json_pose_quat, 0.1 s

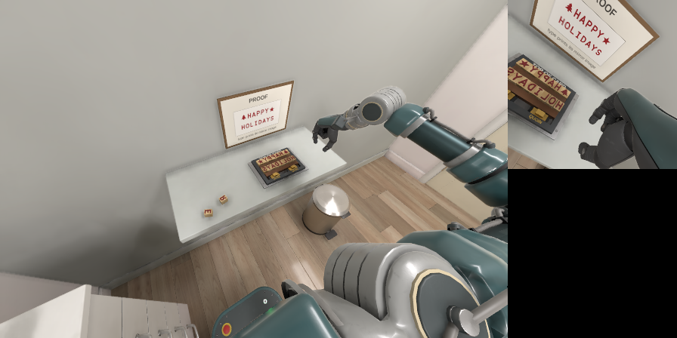R 399 -473 979, 0 0 -100, 100 -3 0, 19, tips 15 24 124, 15 71 126, 6 44 74, -10 40 66, -22 39 60. Camera 118 -44 1385, 56 -31 -77, -49 -87 0
{"arm": {"position": [0.399, -0.473, 0.979], "rotation": [0.001, -0.719, -0.695, 0.000], "gripper": 0.019, "thumb": [0.015, 0.024, 0.124], "index": [0.015, 0.071, 0.126], "middle": [0.006, 0.044, 0.074], "ring": [-0.010, 0.040, 0.066], "little": [-0.022, 0.039, 0.060]}}

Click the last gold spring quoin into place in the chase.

{"done": true}
